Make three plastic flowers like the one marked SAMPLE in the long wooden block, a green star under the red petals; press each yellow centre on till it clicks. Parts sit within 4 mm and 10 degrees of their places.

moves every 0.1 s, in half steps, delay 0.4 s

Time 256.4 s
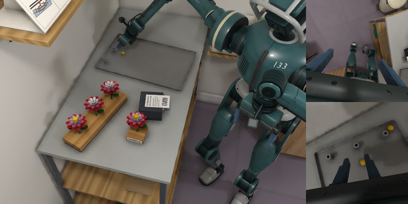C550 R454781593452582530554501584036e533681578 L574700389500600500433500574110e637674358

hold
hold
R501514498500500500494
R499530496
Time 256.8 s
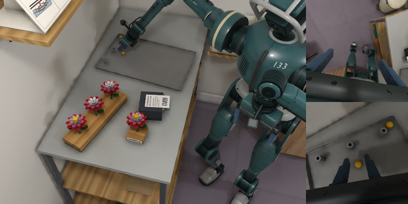C550 R455787595452583530554501584036e530684578 L574700389500600500433500574110e637673358

R499534496
R501528498
R501518498
R500510500
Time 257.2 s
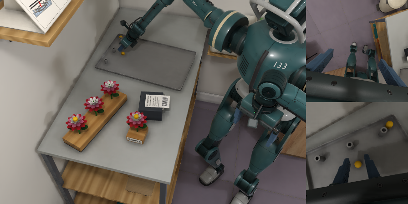C550 R455788595452583530554501584031e530685578 L574700389500600500433500574110e637673358

hold
hold
R500500500500500500470
hold
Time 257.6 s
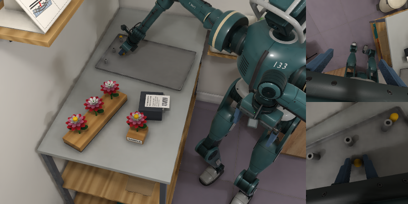C550 R455794594452583530554501584030e528689577 L574700389500600500433500574110e637673358

hold
hold
hold
hold
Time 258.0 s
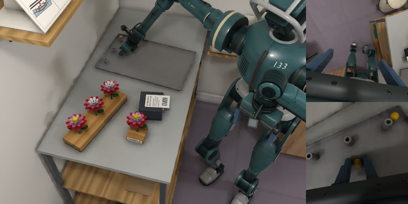C550 R455795594452583530554501584025e528689577 L574700389500600500433500574110e637673358

R500486500
R501470498
R498454493
R497442482e526470512
R493434460
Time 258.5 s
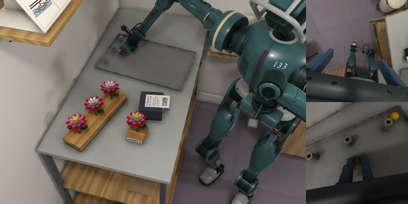C550 R455795594452583530554501584019e527689577 L574700389500600500433500574110e637673358

R490430436
R486436421
R483446413
R482458409
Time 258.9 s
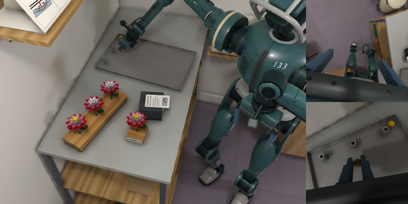C550 R454784592452583530554501584019e531684578 L574700389500600500433500574110e637674358

R483464405
R483468403
R482472401
R481474398
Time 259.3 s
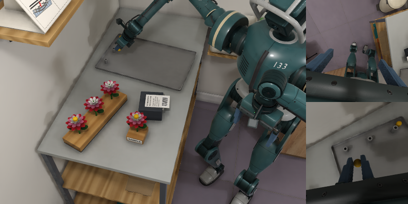C550 R451770574452582530554501584019e534679579 L574700389500600500433500574110e637674358

R481478398
R481480398
R481482398
R481486398
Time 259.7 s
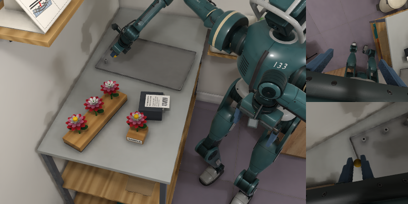C550 R447763551452583530554501584019e528686576 L574700389500600500433500574110e637674358

R481488398
R481488398e451564435
R481490396e452556425
R481490396e454548417
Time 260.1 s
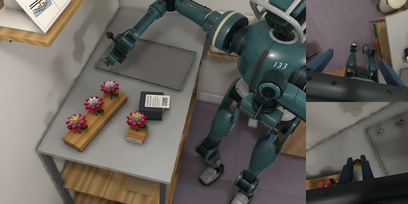C550 R444759531452583530554501584019e521696571 L574700389500600500433500574110e637674358

R483494397e460542412
R481496396e465536408
R483498399e470528405
R484500409e477518411
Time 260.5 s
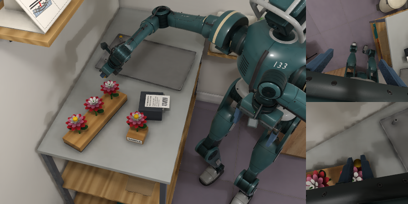C550 R440756509453583530554501584019e510710558 L574700389500600500433500574110e637673358

R485502420e484510422
R488506438
R493508454
R496508472
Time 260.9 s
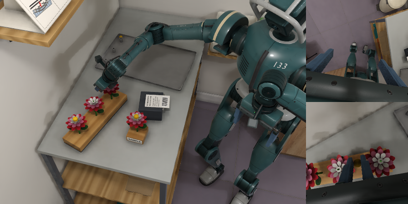C550 R436755485453583530554500584019e501718533 L574700389500600500433500574110e637673358

R498508485
hold
R499502498
hold
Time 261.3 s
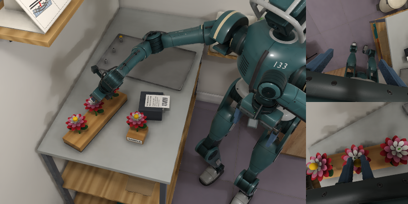C550 R435757475453583530554501584019e500719524 L574700389500600500433500574110e637673358

R500500500
hold
R496500505
R492500506
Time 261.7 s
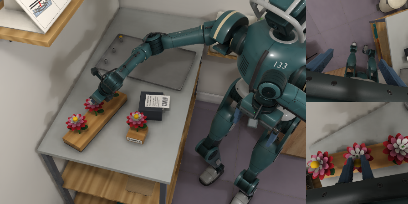C550 R434758474452583530554501584019e500720522 L574700389500600500433500574110e637673358

R489500507
R490500505
R490500505
R490500505
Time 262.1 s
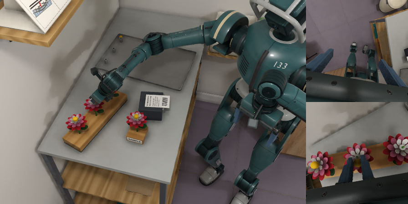C550 R434758475452583530554501584019e500720522 L574700389500600500433500574110e637673358

R492502506
R494504505
R497506503
R498506501
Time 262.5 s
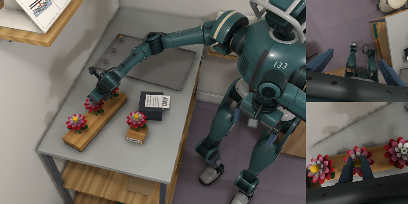C550 R432758476452583530554501584019e500719522 L574700389500600500433500574110e637673358

R500508500
R501510498
R501510498
R500510500
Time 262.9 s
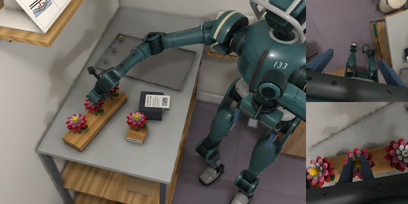C550 R430759477452583530554501584019e500719522 L574700389500600500433500574110e637673358

R499512502
R499512502
R500502500
hold
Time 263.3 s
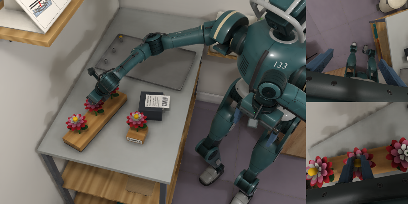C550 R430760476452583530554501584019e500720522 L574700389500600500433500574110e637673358

hold
R500502500500500500500
hold
hold
R502500501
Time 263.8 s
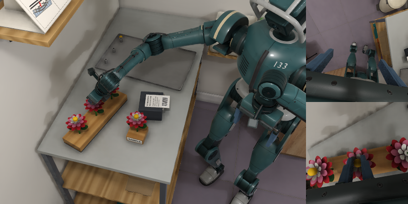C550 R430760477452583530554501584019e500720522 L574700389500600500433500574110e637673358

R502500501500500500515
R499500502500500500509
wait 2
R500496500
R500482500
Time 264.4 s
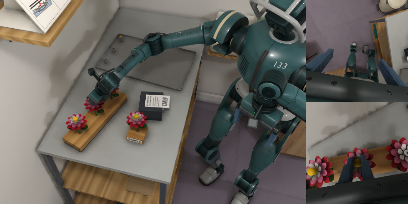C550 R430760477452582530554501584022e500720522 L574700389500600500433500574110e637673358

R501468504
R505466533
R509476566500500500508
R513488596501502498500
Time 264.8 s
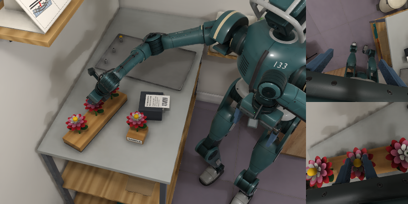C550 R430760477452582530554501584028e500720522 L574700389500600500433500574110e637673358

R514494607501504498500
R513498608500504500500
R515502609500504500500
R514502611500506500500
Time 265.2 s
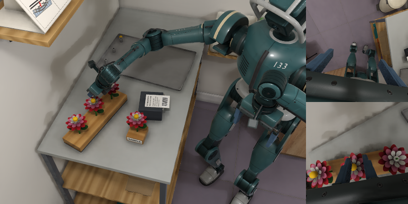C550 R431754484452582530554501584029e500718529 L574700388500600500433500574110e637673358

R514504611501506498500
R514506611501506498500
R515506609500506500500
R516508612500506500500
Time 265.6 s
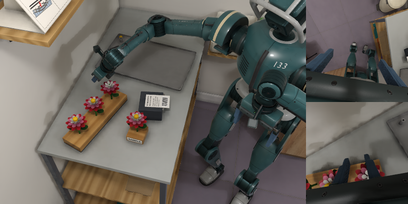C550 R434753507453582531556501583036e506713550 L574700389500600500433500574110e637673358

R514508611498506499500
R514510611498508499500
R515510609500508500500
R515512609500508500500
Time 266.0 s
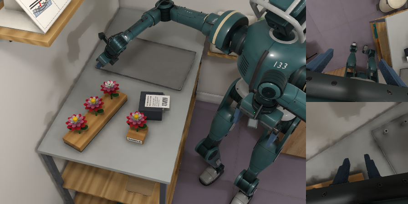C550 R438755533454582534560501580036e518699569 L574700389500600500433500574110e637673358

R514512611500506500500
R517514610500506500500e529468515
R517516610500508500500e525480514
R515520609500506500500
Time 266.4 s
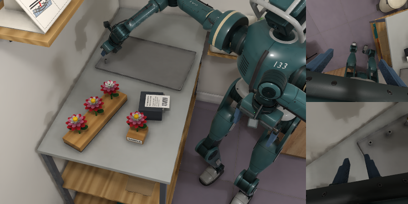C550 R440757554456582535564501577036e525690574 L574700389500600500433500574110e637673358

R515520609500506500500
R516522607500506500500
R514524607502506501500
R514530605502506499500
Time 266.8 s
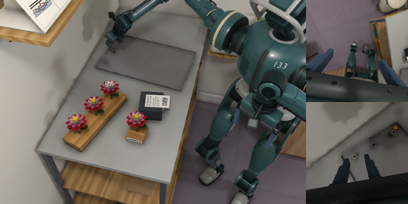C550 R443760578458583538568501574036e531682578 L574700389500600500433500574110e637673358

R514536605
R513540602500504500500
R513546596500504500500
R513552581500504500500
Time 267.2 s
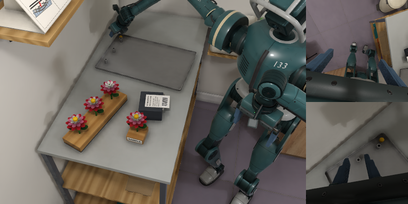C550 R446765601459582539571501571036e533681579 L574700389499600500433500574110e637673357

R510554564
R504548541
R501540523
R499530510
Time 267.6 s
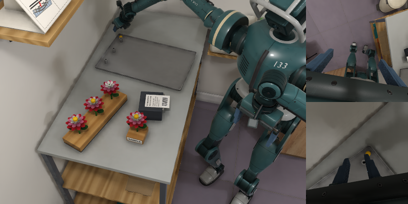C550 R449774623462583541573500568036e530688578 L574700389499600500433500574110e637673357

R499520504
hold
hold
hold
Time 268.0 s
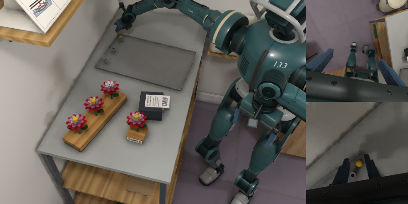C550 R451785633462583541574501568036e523700574 L574700389499600500433500574110e637673357

R499502498502500501490
R498504493
R498508493
R499510496
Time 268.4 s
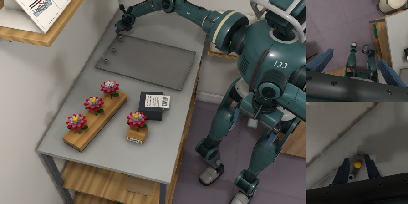C550 R450787633462583541574501568036e522701573 L574700389500600500433500574110e637673357

R501510498
R500510500
R500512500
R500512500
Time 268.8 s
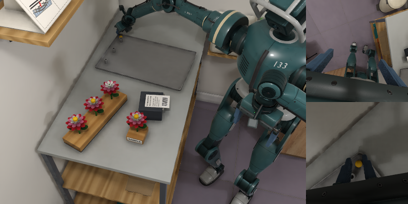C550 R450788632461582542574500568026e522701573 L574700389500600500433500574110e637673357

R498510499
R498512499
R499512502
R500512500
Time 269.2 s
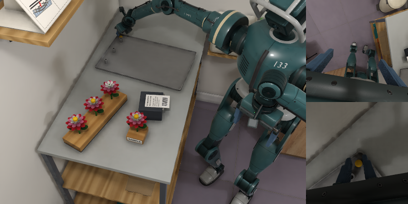C550 R450790632462582542574500568026e521702572 L574700389500600500433500574110e637673357

R500510500
R500508500
R500506500
R500504500
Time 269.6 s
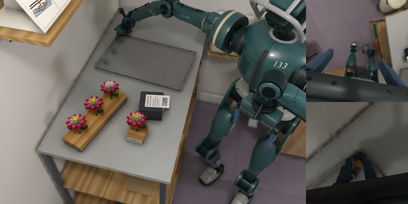C550 R450793632462582542574500568026e520705570 L574700389500600500433500574110e637673357

hold
hold
R500500500500500500474
hold
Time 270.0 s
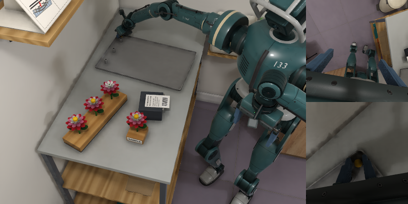C550 R450795632462582542574500567026e519707569 L574700389500600500433500574110e637673357

hold
hold
hold
hold
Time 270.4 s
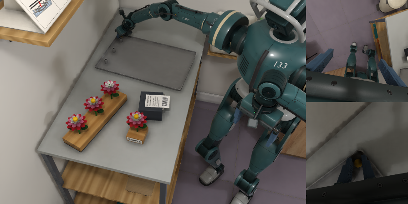C550 R450795632462582542574500567020e519707569 L574700389500600500433500574110e637673357

R500488500
R500474500
R502460494
R502454486498500499500
R503450476
R501450461500498500500e536442526
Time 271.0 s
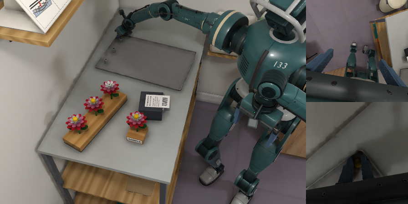C550 R450793632462582542574500567019e520705570 L573700389500600500433500574110e637673357

R499446448500496500500e532438518
R500448431500496500500
R500450416500494500500
R499454408500494500500
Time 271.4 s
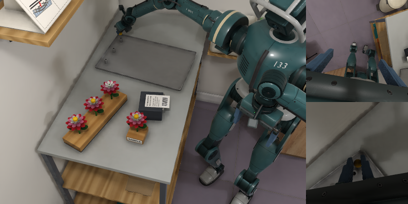C550 R450783628462583541574501567019e527693577 L574700389500600500433500574110e637673357

R499462406498494499500
R500470404498494499500
R499474399500494500500
R500476398501492498500e507498504
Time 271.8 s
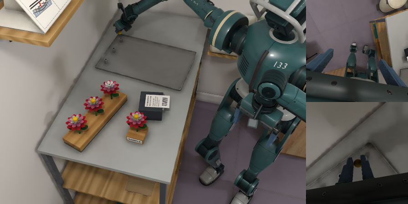C550 R450773615460582541572500570019e532684579 L574700389500600500433500574110e637673358

R499478399501492498500e503502503
R500482398498494499500
R500486398498494499500
R500486398500492500500
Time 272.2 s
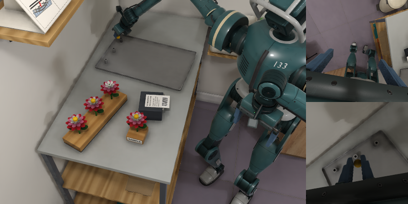C550 R450765594458582539568501573019e535677579 L574700389500600500433500574110e637673358

R500486398500492500500
R500488398500492500500
R498490395498492499500
R498492395500494500500
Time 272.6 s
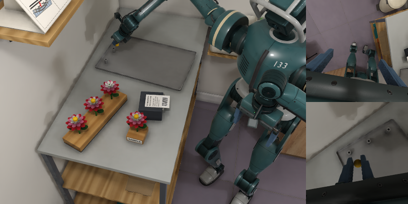C550 R450760572456582536565501576019e535678579 L574700389500600500433500574110e637673357

R498492395501494498500
R498494395500494500500
R498496395500494500500
R500498396500494500500
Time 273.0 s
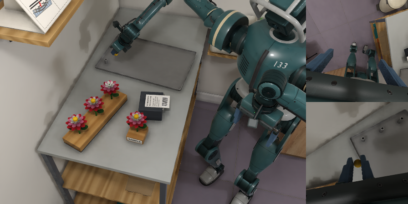C550 R450757550454582533560501580019e529684577 L574700389500600500433500574110e637673357

R500498398500494500500
R500502404
R500504416500498500500
R499506433e473532452
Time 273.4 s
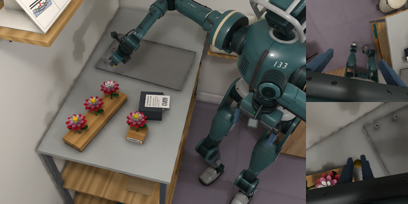C550 R450756528453582532557500582019e520697570 L574700389500600500433500574110e637673357

R501508450e480520463
R499508468
R501510484
R500506494
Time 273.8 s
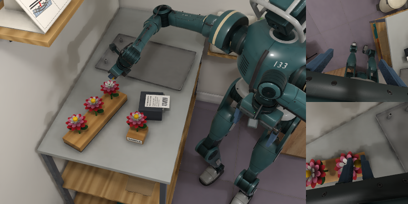C550 R450756507453583531554500584019e511711558 L574700389500600500433500574110e637673357

hold
hold
hold
R498500501
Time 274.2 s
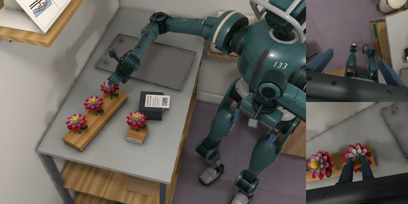C550 R450757500452583530554500584019e508714552 L574700389500600500433500574110e637673358

R493500504
R489500507
R489500507
R490500505
R490500505
R490500505
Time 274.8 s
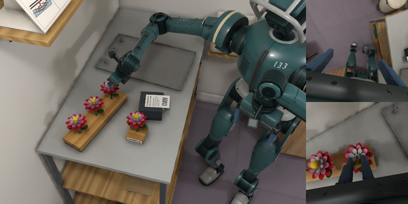C550 R450758500452583530554500584019e508714552 L574700389500600500433500574110e637673358

R492502506
R494504505
R497506503
R499508502
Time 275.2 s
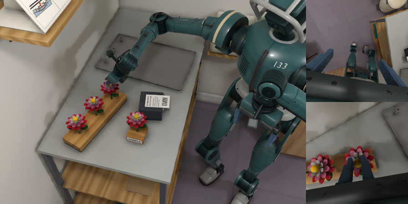C550 R447758501452583530554500584019e508714552 L574700389500600500433500574110e637673358

R500510500
R500510500
R500510500
R500514500
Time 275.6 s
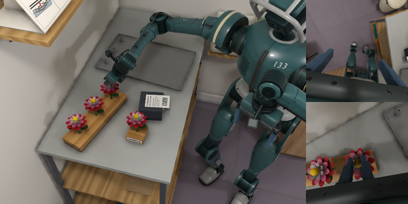C550 R446758502452583530554501584019e508714552 L574700389500600500433500574110e637673358

R500500500500500500500
hold
hold
hold
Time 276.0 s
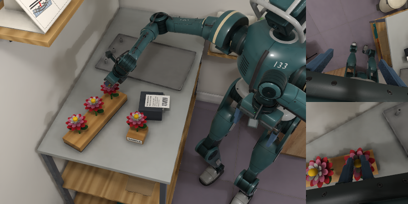C550 R446760502452582530554501584019e508714552 L574700389499600500433500574110e637673358

hold
hold
R501500498499500498500
R501500498501500498515
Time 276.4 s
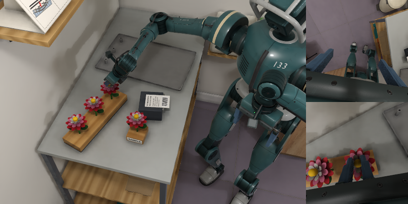C550 R446759502452582530554501584019e508714552 L574700389500600500433500574110e637673358

R500500500500500500509
R500500500
hold
R500498500
R500484500
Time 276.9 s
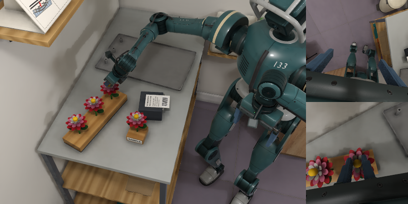C550 R446759502452582531554500584028e508714552 L574700389500600500433500574110e637673358

R500466500
R503444505
R507428512500500500532
R515420527
R524422545
